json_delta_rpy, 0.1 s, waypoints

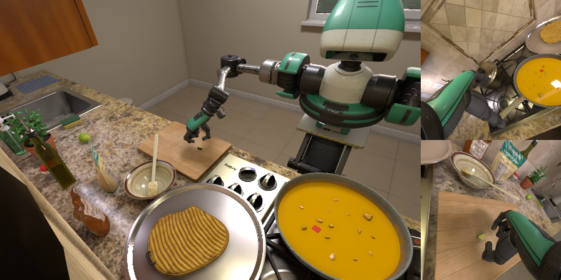R 461 -424 46, 0 0 -100, 78 -63 0, 18, tips 17 24 107, 17 70 108, 6 44 74, -10 40 66, -21 39 60. L 476 321 384, 0 0 -100, -100 0 0, 96, tips 15 12 123, 21 -106 124, 4 -106 125, -13 -107 122, -28 -104 102. Camera 988 107 644, -59 -52 -62, -61 79 -8

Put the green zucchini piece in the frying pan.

{"right": {"position": {"x": 0.0, "y": 0.1, "z": -0.4}, "grip": 0.20, "thumb": {"thumb_x": 0.0, "thumb_y": -0.9, "thumb_z": -0.1}, "index": {"index_x": 0.1, "index_y": 0.3, "index_z": 0.0}, "middle": {"middle_x": 0.0, "middle_y": 0.0, "middle_z": -0.5}, "ring": {"ring_x": -0.1, "ring_y": 0.1, "ring_z": -0.6}, "little": {"little_x": 0.3, "little_y": -0.1, "little_z": 0.0}}, "left": {"position": {"x": 0.5, "y": -0.3, "z": 0.1}}}
